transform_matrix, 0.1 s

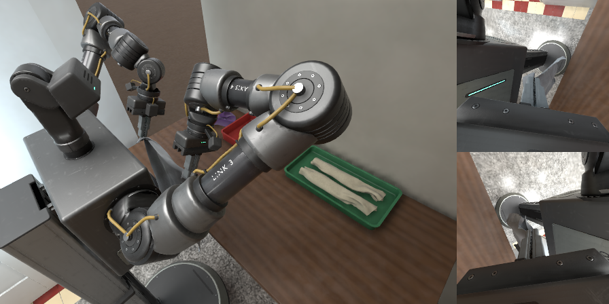R 236 -136 1267, -48 0 -88, -88 0 48, 2. L 237 130 1268, -48 0 -88, 88 1 -48, 2. Base. Camera 44 -563 1755, 45 57 -68, 72 -68 -9
right matrix: -0.003 -0.878 -0.479 0.236 -1.000 0.003 0.001 -0.136 0.001 0.479 -0.878 1.267; gripper: 0.002
left matrix: -0.005 0.876 -0.482 0.237 1.000 0.006 -0.001 0.130 0.002 -0.482 -0.876 1.268; gripper: 0.002
base: 0.000 0.000 0.000

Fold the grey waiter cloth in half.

right matrix: -0.003 -0.857 -0.515 0.230 -1.000 0.004 -0.001 -0.136 0.003 0.515 -0.857 1.237; gripper: 0.003
left matrix: -0.005 0.857 -0.515 0.231 1.000 0.003 -0.005 0.131 -0.002 -0.515 -0.857 1.239
